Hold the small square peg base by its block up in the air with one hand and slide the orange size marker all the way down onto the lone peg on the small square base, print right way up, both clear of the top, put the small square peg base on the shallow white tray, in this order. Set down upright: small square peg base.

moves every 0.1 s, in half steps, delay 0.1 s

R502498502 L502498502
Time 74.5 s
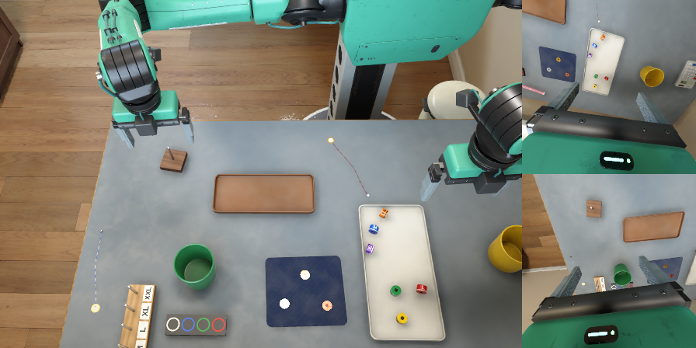C561 R442680366501600500600499505110e418665447 L578671329499600500600501504110e663628367

B496499500
B487498500
R501496506 B474496500
B462494500
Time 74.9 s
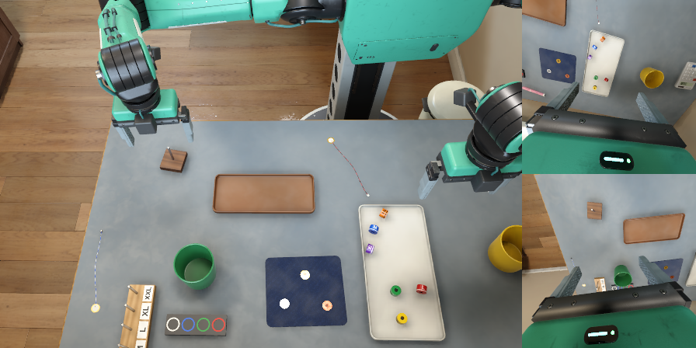C561 R441681369501600501600499505110e417665449 L577672331500600501600500504110e663628369

B451492500
B444491500
B439490500
B438490500
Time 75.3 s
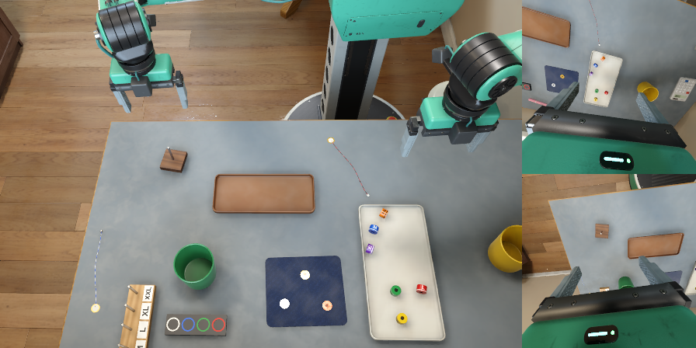C561 R437680392501600500600499505110e413666469 L573671354500600500600500504110e659628389

B440490500
B444491500
B452492500
B461494500
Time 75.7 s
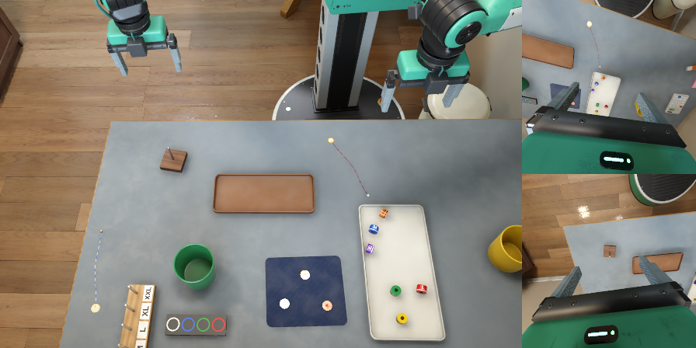C561 R431680417501600500600499505110e408665494 L567671379500600500600500504110e653628414

B473496500
B486498500
hold
hold
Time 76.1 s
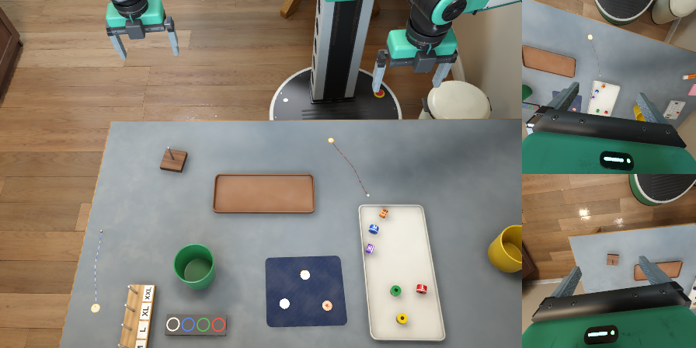C561 R429680426501600500600499505110e405665506 L565671389500600500600500504110e651628426

hold
hold
R501496508500544500500 L501500506500498500500
R501498504500588500500 L502510498500496500495
